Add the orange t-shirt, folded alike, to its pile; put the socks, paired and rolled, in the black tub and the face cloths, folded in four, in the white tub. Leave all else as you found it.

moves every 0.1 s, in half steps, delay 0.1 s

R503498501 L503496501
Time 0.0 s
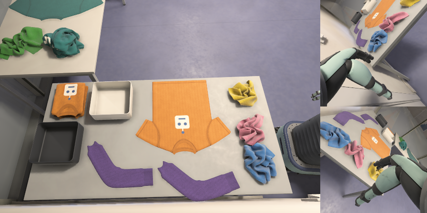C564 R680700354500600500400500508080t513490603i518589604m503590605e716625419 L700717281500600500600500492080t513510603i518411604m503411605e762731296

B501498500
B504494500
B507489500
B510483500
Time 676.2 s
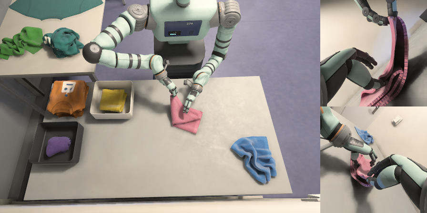C564 R512736383515597481559476423000t514535603i519548605m503547604e424668400 L531749365470568433527574562039t513487604i518435605m503435605e591756466

L499498494t500498500i500501500
L499498494t500496500i500503500
L500498496t500499500i500501500m500501500
L500496496
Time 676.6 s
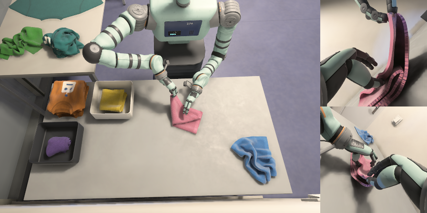C564 R512736383515597481559476423000t514535603i519548605m503547604e424668400 L530749363470567432527574561034t513484604i518438605m503437605e590756465

L499496494i500499500
hold
Lt500501500
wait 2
L501498502
hold
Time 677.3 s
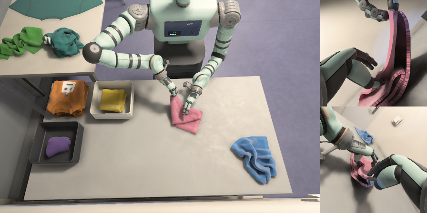C564 R512736383515597481559476423000t514535603i519548605m503547604e424668400 L530749362470567432527574561035t513484604i518437605m503437605e590756464

L503498501
hold
L501498502
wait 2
L500498500505500497500i500501500
L500498500510500494500t500495500i500503500m500502500
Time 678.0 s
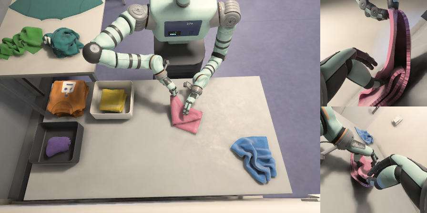C564 R512736383515597481559476423000t514535603i519548605m503547604e424668400 L530750362470568432527574562035t513484604i518437605m503437605e591756464

L500498500513500495500t500498500i500502500e512496472
L499498498515500494500t500495499i500503499
L501498497515500494500t500499500i500501500m500502500e512494468
L501498502513500495500t500496500i500503500
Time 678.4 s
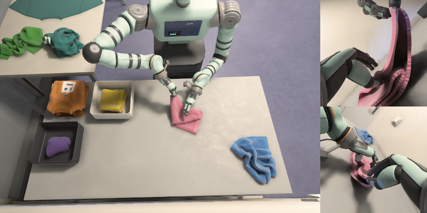C564 R512736383515597481559476423000t514535603i519548605m503547604e424668400 L530750362474575440530566569029t513481604i518440605m503439605e593755458

L501498502509500495500t500500501i500501501m500502500e512496477
L500498504t500499500i500501500e517496481
L502498503t500493499i500505499m500504499e516496488
L503500505502500499500t500495500i500506500m500505500e514496492
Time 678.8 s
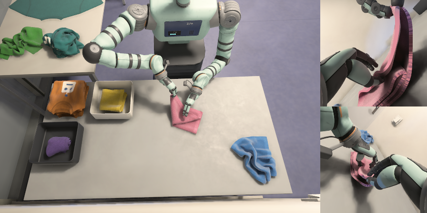C564 R512736383515597481559476423000t514535603i519548605m503547604e424668400 L530751362476579444532561573026t513480605i518441605m503441605e596754455

L502500508m500505500
L502500508t500498500i500504500m500504500
L503500505502500499500i500502500
L503500505t500496499i500504499
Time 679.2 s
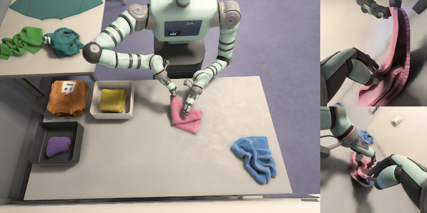C564 R512736383515597481559476423000t514535603i519548605m503547604e424668400 L531751363476580445532560573015t513474604i518448605m503446605e597754455

Lt500499500i500502500m500502500
L502498503502500499500t500497500i500503500m500504500
Li500503500m500504500
Lt500497500i500503500m500505500
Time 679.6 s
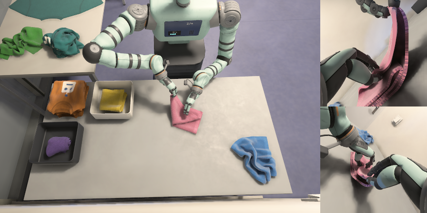C564 R512736383515597481559476423000t514535603i519548605m503547604e424668400 L531752363477581446533559574009t513472604i518450605m503449605e597754455

Lt499500500i500501500m501500500
Lt500495499i500503499m500501500
Lt500499500i500501500m500501500
Lt500498500i500502500m500501500
Lt501493498i499506498m500503499
Lt501486495i499510496m500505498
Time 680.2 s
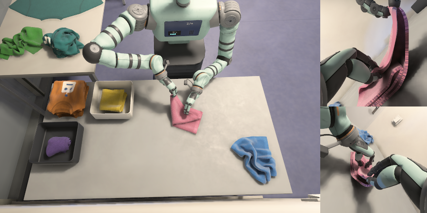C564 R512736383515597481559476423000t514535603i519548605m503547604e424668400 L531752363477581446533559574002t513469604i517454605m503454604e597754455

Lt501485494i499510496m500505498
Lm500504498
hold
hold
Li500511496
hold
hold
Lt501485494m500503499
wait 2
L499496503e523494480
Le559478450
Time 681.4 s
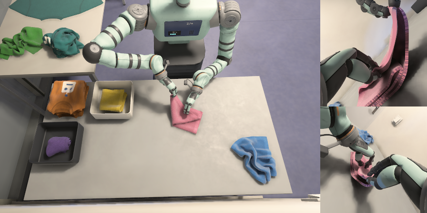C564 R512736383515597481559476423000t514535603i519548605m503547604e424668400 L531752364477581446533559574001t513468604i519454605m503456604e599754454

Le578462427
Le578448419
Le570438414
Le559430413
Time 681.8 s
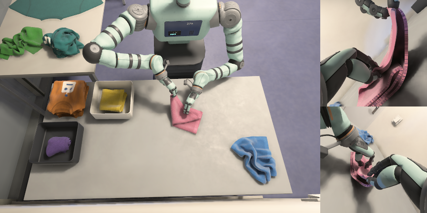C564 R512736383515597481559476423000t514535603i519548605m503547604e424668400 L531752364477581446532559574001t513468604i519454605m503456604e611747442

Le547424413
Le534416414
Le522420425
Le509450456
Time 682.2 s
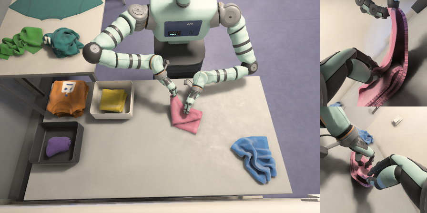C564 R512736383515597481559476423000t514535603i519548605m503547604e424668400 L531752364477581445532559574001t513468604i519454605m503456604e622727419

hold
hold
hold
R503494501 L502494499502508499500
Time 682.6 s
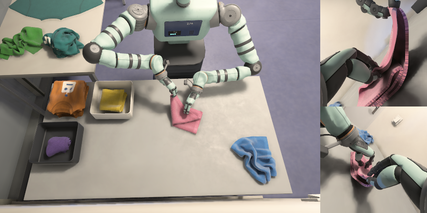C564 R512736383515597481559476423000t514535603i519548605m503547604e424668400 L531752364477581446533559574001t513468604i519454605m503456604e622725418

R504492500 L503490498505514497500
R509490499 L504486495506514499500
R509490499 L506486494506514499500
R511492499 L508488493505516497500
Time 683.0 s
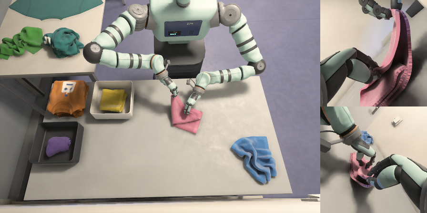C564 R514735383515597481559476423000t514535603i519548605m503547604e425667400 L532750363473583451540556573001t513468604i519454605m503456604e625720416

R511492499 L507488492505518497500
R512494498500502500500 L507488489505520497500
R516494496497504499500 L511488487504522495500
R519494494497504499500e526496485 L514486485504524495500
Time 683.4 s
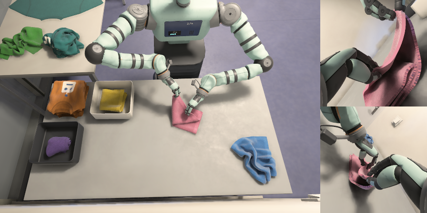C564 R517734382515597480558475422000t514535603i519548605m503547604e429667398 L533748360469586459553551567001t514468604i519454605m503456604e630708412

R521494493499504498500e526494485 L516486484504526495500
R522494490500506500500e526500485 L515488482505526497500
R524494489 L514490480505526497500
R525494491497504499500 L511492480504524495500
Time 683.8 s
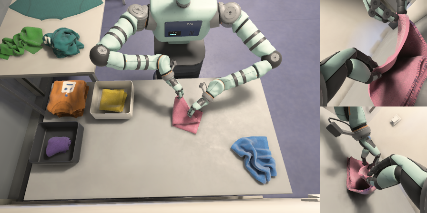C564 R522733379514597480555475420000t514535603i519548605m503547604e435666394 L537746356464588469567548557001t514469604i519454605m503456604e633695409

R523496492497506499500 L510492481504524495500
R521500493499506498500 L507494480503524498500
R523502492496508498500 L505496481502522499500
R523504492496508498500 L502496483501520497500
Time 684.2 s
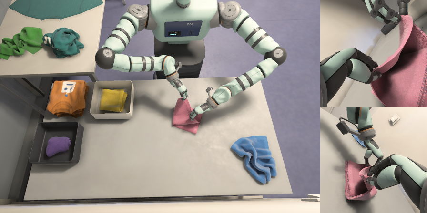C564 R526733377514596478551474418000t514535603i519548605m503547604e439668392 L538746352461589476576545547001t514469604i519454605m503456604e632688406

R525506491496508498500 L502496480501520497500
R523508492496510498500 L502498480500520500500
R521512493496510498500e533516490 L501498481500520500500
R520512491496510498500 L502498483501520497500
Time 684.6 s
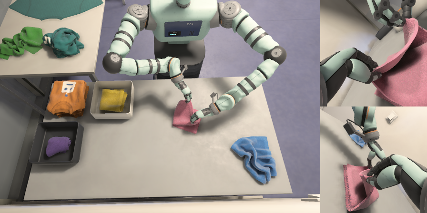C564 R532736374514596474544471415000t514536603i519548605m503547604e448673389 L539746347459589483583545533001t514469604i519454605m503456604e626681401

R521512493496508498500 L500498484501520497500
R519512494495508499500 L498500485500516500500
R517512493495510499500 L497500483498512501500
R518514495494510497500 L498502485499510503500
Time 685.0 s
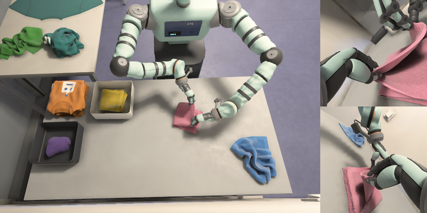C564 R536739371513594470538467413000t514536603i519548605m503547604e455678387 L539746343457590489587544522001t514468604i519454605m503456604e620680397

R516514496494508497500 L498502485499508503500
R511508499
L497496499500502500500
hold
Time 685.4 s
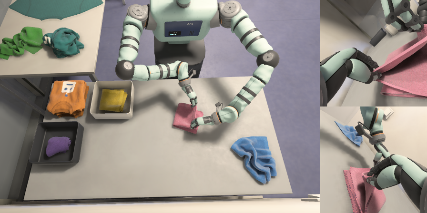C564 R539742370513593467534465413000t513536603i519548605m503547604e458682387 L539747341455589491587545518001t514468604i519454605m503456604e618682396

hold
L499498503
hold
hold
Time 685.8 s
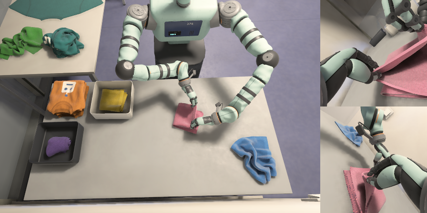C564 R539742370513593467534464413000t513536603i519548605m503547604e458682387 L539747341456589491587545518001t514468604i519454605m503456604e617682396

L498496504
hold
hold
hold
R506504499497506499500 L501500502500502500500
